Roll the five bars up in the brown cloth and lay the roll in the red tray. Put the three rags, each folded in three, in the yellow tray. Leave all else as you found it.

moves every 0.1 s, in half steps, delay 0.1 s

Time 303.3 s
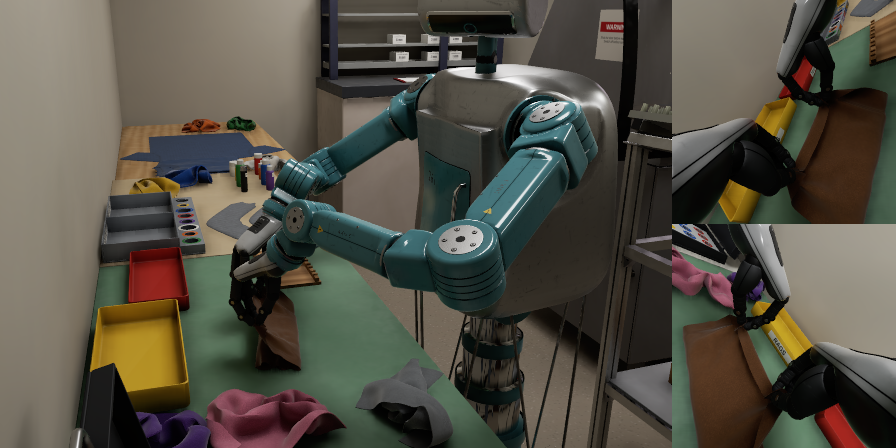C519 R460631544497600497420496440000t516542623i522555625m504554624e491595632 L464631510496600501592504461000t514458622i521445625m504446623e540583449

hold
hold
hold
hold
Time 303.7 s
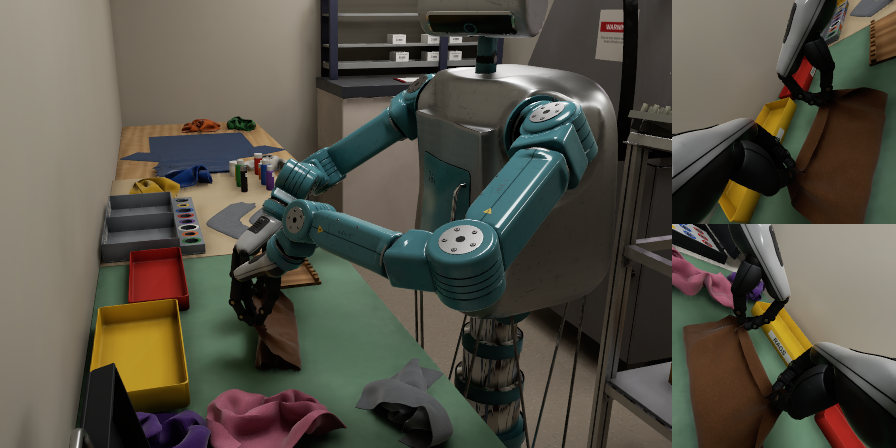C519 R460631544497600497420496440000t516542623i522555625m504554624e491595632 L464631510496600501592504461000t514458622i521445625m504446623e540583449

hold
hold
hold
hold
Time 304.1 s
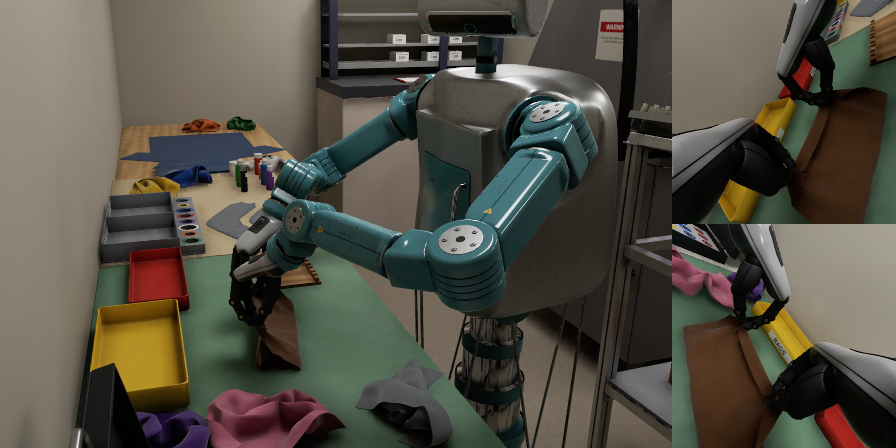C519 R460631544497600497420496440000t516542623i522555625m504554624e491595632 L464631510496600501592504461000t514458622i521445625m504446623e540583449

hold
hold
hold
hold
